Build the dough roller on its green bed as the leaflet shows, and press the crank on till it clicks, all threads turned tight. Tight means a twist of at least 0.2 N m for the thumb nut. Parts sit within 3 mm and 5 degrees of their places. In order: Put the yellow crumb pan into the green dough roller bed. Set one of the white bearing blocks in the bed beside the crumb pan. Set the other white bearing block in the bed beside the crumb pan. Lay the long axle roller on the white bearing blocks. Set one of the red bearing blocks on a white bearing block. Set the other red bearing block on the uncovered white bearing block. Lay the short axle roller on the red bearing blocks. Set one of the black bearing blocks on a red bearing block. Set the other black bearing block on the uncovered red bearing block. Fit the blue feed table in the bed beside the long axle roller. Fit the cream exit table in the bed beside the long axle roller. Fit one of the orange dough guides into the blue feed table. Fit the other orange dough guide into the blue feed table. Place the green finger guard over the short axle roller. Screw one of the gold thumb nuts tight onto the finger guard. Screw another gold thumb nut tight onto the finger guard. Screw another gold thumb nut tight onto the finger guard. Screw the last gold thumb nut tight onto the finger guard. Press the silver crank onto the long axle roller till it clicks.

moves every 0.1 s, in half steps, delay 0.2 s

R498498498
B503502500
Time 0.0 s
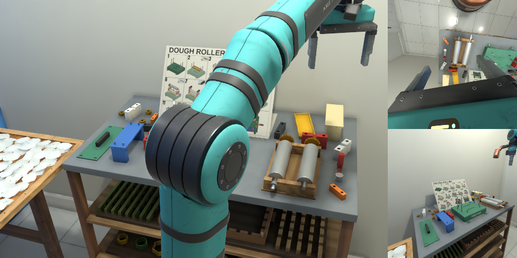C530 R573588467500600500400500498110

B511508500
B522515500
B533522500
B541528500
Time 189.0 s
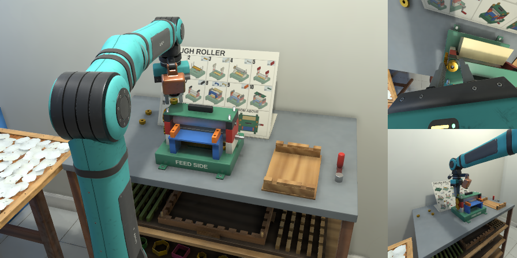C530 R471643540500600500599500511032

R500498498500448500500
R501498496500410500500
R501496496500388500500
R500496496500380500500
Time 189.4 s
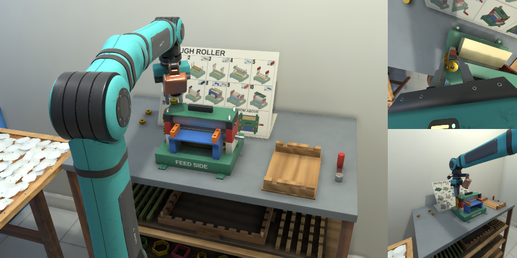C530 R471643540500600500595500531032

R499498497500378500500
R499498499500376500500
R499498498502376499500
R499498498502378499500
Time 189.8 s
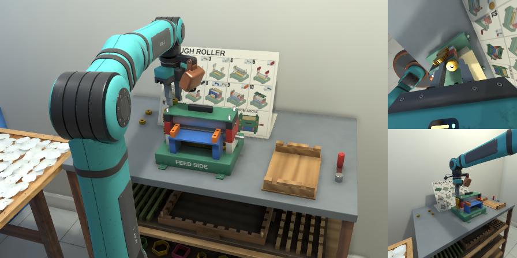C530 R471643540500600499547501588032

R500498498502378500500
R500498498500378500500
R500498498500376500500
R499498497500378500500
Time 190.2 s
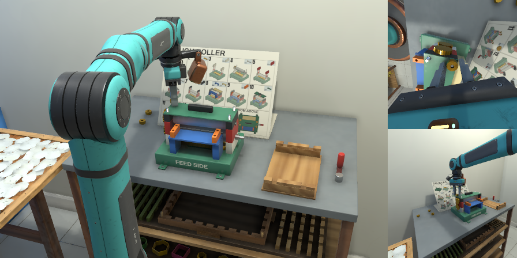C530 R471643540500600500469500595032

R500496497500378500500
R499496499500378500500
R499498498500376500500
R499498498502376499500
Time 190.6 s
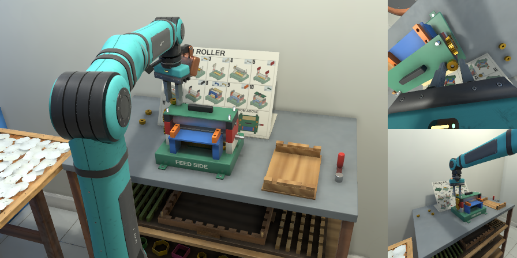C530 R471643540500600499411500545032

R500498498502378500500
R500496498500378500500
R500498498500378502500
R500498500499378502500
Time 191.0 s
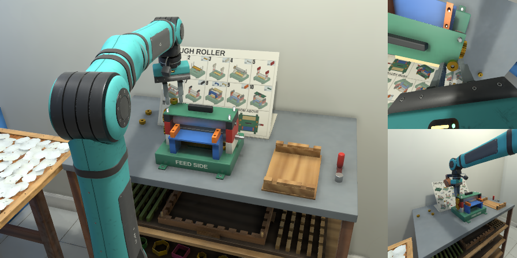C530 R471643540501600500406501467032

R500498497500378500500
R499498499500376500500
R499498498500376500500
R499498498500378500500
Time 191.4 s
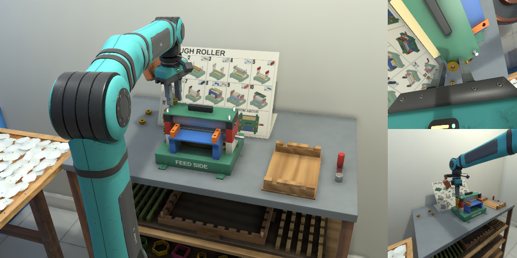C530 R471643540500600500467500406032

R500498498500378500500
R500498498500378500500
R501498498500378500500
R499498497500388500500
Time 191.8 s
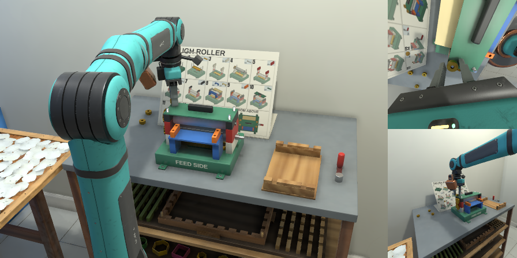C530 R471643540500600500535500406032

R498496499500426500500
R499496499500476500481
R499498498500540500500
R501498497500588500500
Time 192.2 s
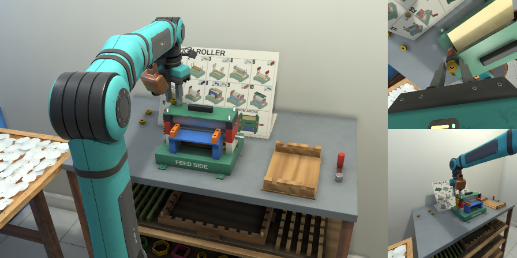C530 R471643540499600500583501444030

R500498497500616500500
R500498497500622500500
R499498497500624500500
R501498498500624500500
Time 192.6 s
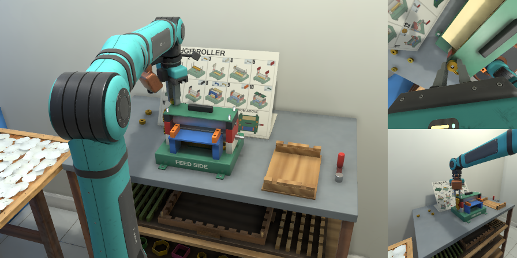C530 R471643540500600500532500405023

R500498498500624500500
R500498498500622500500
R500498500500622500500
R500498500500622500500
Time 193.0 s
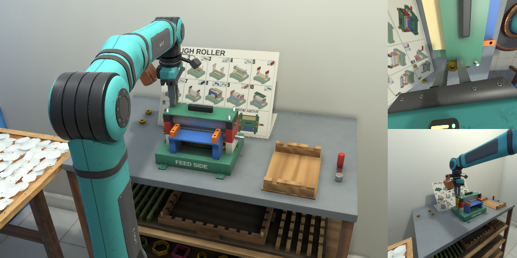C530 R471643540500600500454500411023

R500498500500622500500
R500498500500622500500
R500498500500624500500
R500498500500624500500
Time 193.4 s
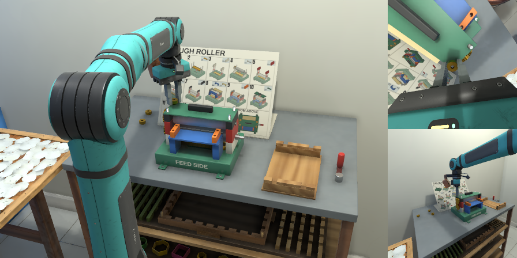C530 R471643539500600500408500461023

R502498500500624500500
R502498500500622500500
R502498499500622500500
R503498501500622500500
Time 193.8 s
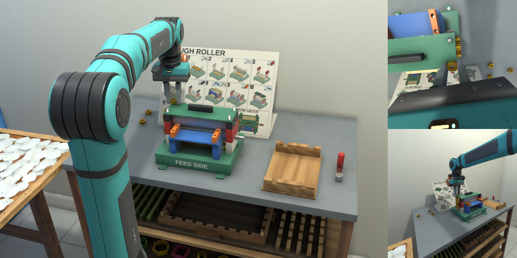C530 R471643539500600500408500539023

R503498500500624500500
R503498500500624500500
R503498499501622498500
R502498499501622498500
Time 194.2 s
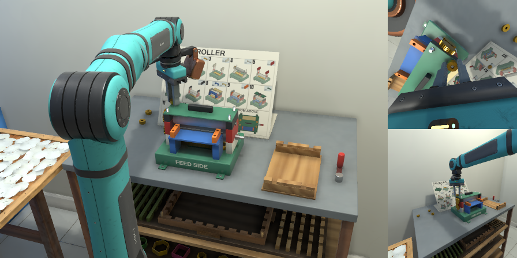C530 R471643540500600499464500593023

R502498498500622498500
R504498498500624498500
R504498499500624500500
R503498498500624500500
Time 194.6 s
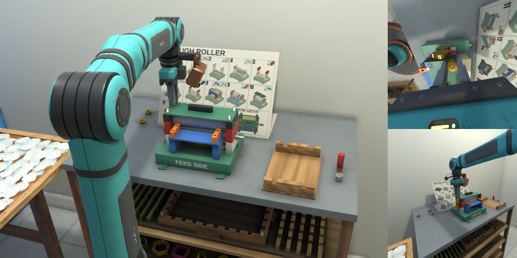C530 R471643540500600500550500587023

R503498497500622500500
R502498497500612500500
R502498496500574500500
hold
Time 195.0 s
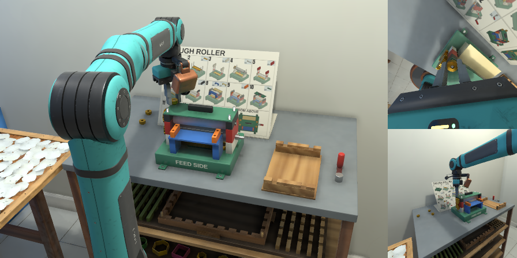C530 R471643540499600500594500535023

hold
hold
R500498498500500500500
hold
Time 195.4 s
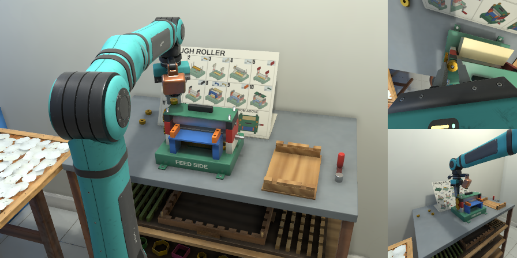C530 R471643540499600500599501512023

hold
hold
hold
R500498498500500500500
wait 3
R500498498500500500510
R500498498500500500509
hold
hold
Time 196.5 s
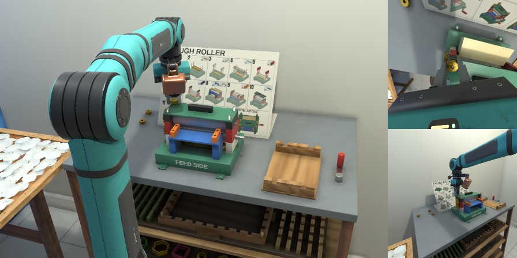C530 R471643540499600500599501512032

R498498498500486500500
R500498498500448498500
R501498496500412498500
R501498496500390500500
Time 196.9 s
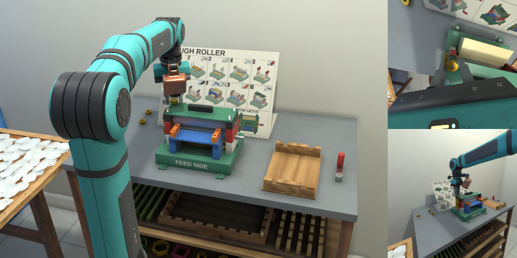C530 R471643540499600500597501523032

R499498497500384500500
R500498500500382500500
R499498499501382499500
R501496497500382500500
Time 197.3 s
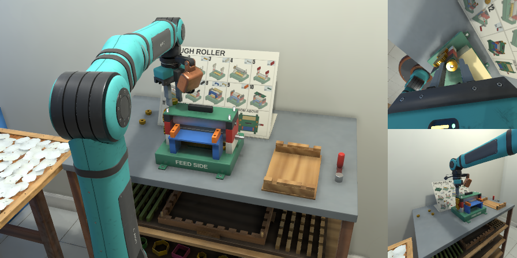C530 R471643540500600500549501587032

R498496496500382500500
R500498498500382500500
R500498498502382500500
R500498498502382500500
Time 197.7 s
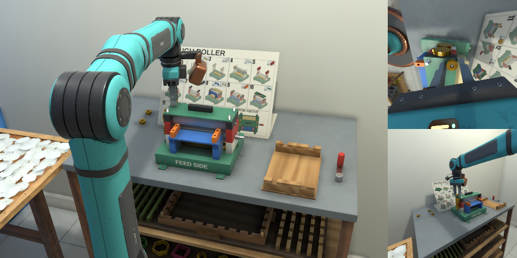C530 R471643540500600499484501599032

R499498497500382500500
R498498499500384500500
R499498499500384500500
R500496497502382499500
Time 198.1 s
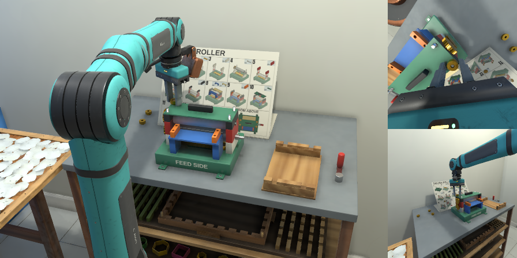C530 R471643540500600499415500552032

R501498497502382499500
R499498498500382500500
R500498498500382500500
R498498498500382502500
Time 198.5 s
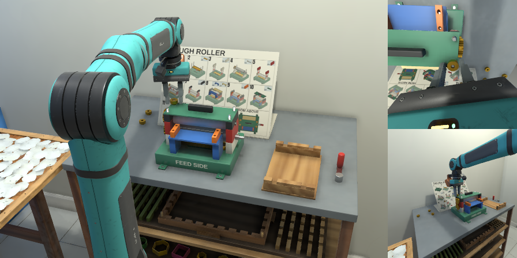C530 R471643540501600500401501488032

R499496497499396502500
R498498499500434500500
R500498500500484500481
R500498497500546500500
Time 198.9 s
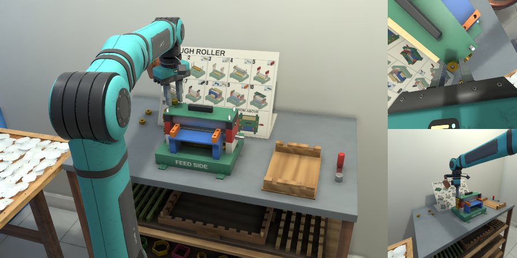C530 R471643540500600500429500429029

R501498499500590500500
R501498498500616500500
R501498498500622500500
R501498498500622500500
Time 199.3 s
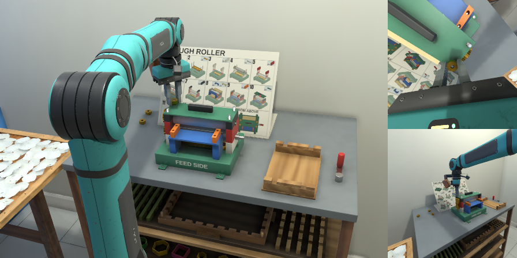C530 R471643540500600500406500467023

R502498498500622500500
R502498498500622500500
R501498498500622500500
R502498499500622500500
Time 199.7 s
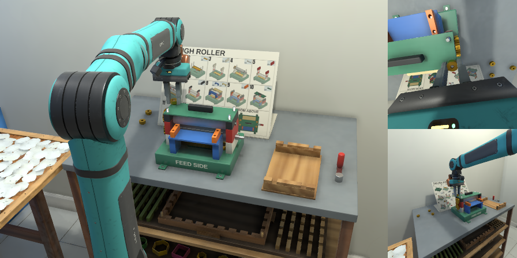C530 R471643540500600500414500552023

R502498499500622500500
R501498499500622500500
R501498498500622500500
R501498498500622500500
